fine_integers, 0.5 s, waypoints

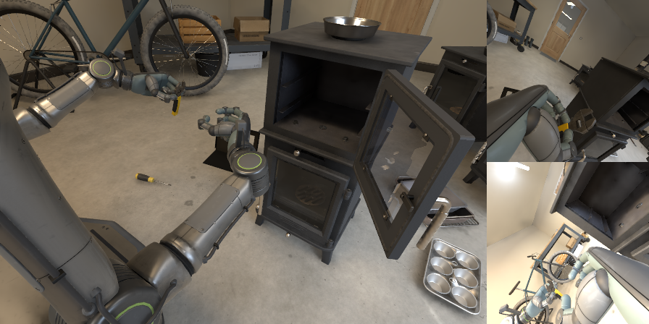R 530 -135 604, 0 100 4, 100 0 0, 19, tips 20 30 128, 20 82 130, 7 52 88, -12 47 79, -26 46 71. L 616 72 567, 14 -91 -40, -99 -16 3, 5, tips 18 -37 128, 22 -66 131, 7 -54 75, -12 -51 66, -26 -50 60. Camera 56 -580 921, 66 46 -59, 59 -81 3
53029,-13471,60353,-11803,-11813,-12319,1916,1985,2968,12790,2032,8159,12974,722,5170,8822,-1173,4748,7872,-2571,4649,7132,61626,7238,56741,16557,-13798,10548,472,1843,-3715,12838,2212,-6553,13115,750,-5381,7461,-1209,-5141,6643,-2625,-4952,6042

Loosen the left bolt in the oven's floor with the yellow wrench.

56400,-7701,59079,-9746,-9692,-13386,1878,1989,2961,12763,2018,8083,12900,717,5182,8774,-1182,4760,7900,-2524,4724,7095,58527,-637,59784,12648,-12296,11897,0,2175,-5977,11571,2811,-3961,11017,749,-5391,7465,-1249,-5099,6697,-2577,-4950,6047
